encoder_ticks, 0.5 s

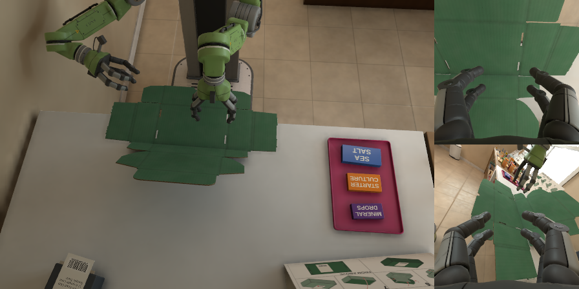R joints 38 -21 63 52 130 -142 16, 463 -208 961, 31 91 -27, 81 -10 58, 53, tips 18 -34 147, 18 34 146, -18 34 147, -18 -35 147. L joints -15 16 33 77 69 -162 -5, 576 79 971, 17 0 -99, 0 100 0, 79, tips 18 47 147, 18 -47 147, -18 -48 147, -18 48 147. Torso joints 721. Base. Camera 1129 147 1932, -43 -5 -90, -9 100 -1
2483,1807,2764,2638,3526,434,2232,53,18,-34,147,18,34,146,-18,34,147,-18,-35,147,1881,2235,2428,2929,2836,209,1995,79,18,47,147,18,-47,147,-18,-48,147,-18,48,147,721,0,0,2048

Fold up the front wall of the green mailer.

2548,1855,2575,2607,3578,496,1849,52,18,-35,146,18,34,146,-18,34,147,-18,-34,147,1868,2331,2167,2957,2577,531,1753,79,18,47,147,18,-47,147,-18,-48,147,-18,47,147,721,0,0,2048
